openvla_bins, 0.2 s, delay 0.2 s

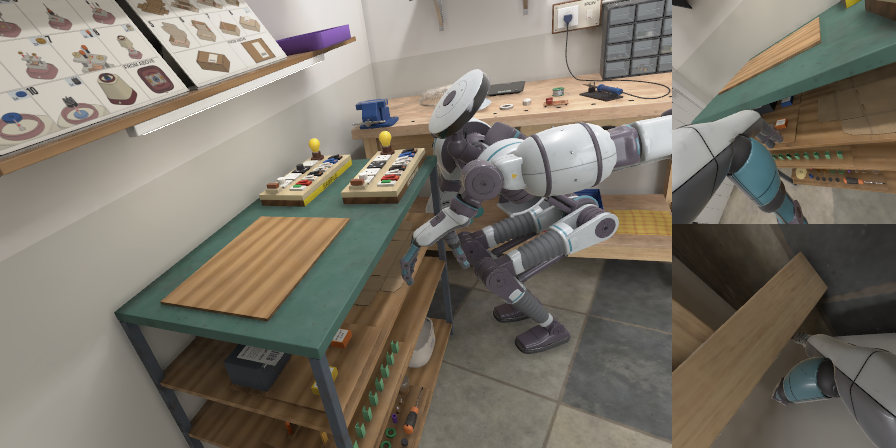R 225 116 2433, -3 -89 45, 35 42 84, 106, tips 30 58 150, 38 177 119, 6 190 125. L 251 112 1035, 20 88 43, 98 -22 -1, 119, tips 22 14 152, 30 -130 154, 6 -130 154. Base. Camera 1385, -20 -87 -44

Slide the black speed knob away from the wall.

131 127 131 129 129 129 226 128 128 128 128 128 128 128 128 128 128 128 128 128 128 128 255 128 128 128 128 128 128 128 128 128 128 128 128
